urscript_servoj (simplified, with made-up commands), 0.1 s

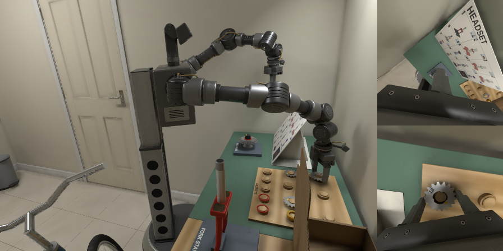R joints 87 19 -128 43 -59 25 -54, 662 -344 802, 0 0 -100, -6 -100 0, 75. L joints 124 2 -131 63 -70 47 -16, 631 140 1123, 0 0 -100, 30 -95 0, 0. Torso joints 734. Base. Camera 79 -1183 1390, 2 94 -33, 100 -5 -8
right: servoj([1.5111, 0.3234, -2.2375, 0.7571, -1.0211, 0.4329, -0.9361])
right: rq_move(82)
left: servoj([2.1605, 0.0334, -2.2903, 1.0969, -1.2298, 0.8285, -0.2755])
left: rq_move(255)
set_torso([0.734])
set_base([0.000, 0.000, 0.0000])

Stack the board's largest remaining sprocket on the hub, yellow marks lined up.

right: servoj([1.5925, 0.3988, -2.1791, 0.9174, -1.0863, 0.3662, -0.8726])
right: rq_move(108)
left: servoj([2.1618, 0.0344, -2.2876, 1.1007, -1.2304, 0.8260, -0.2728])
set_base([0.000, 0.000, 0.0004])
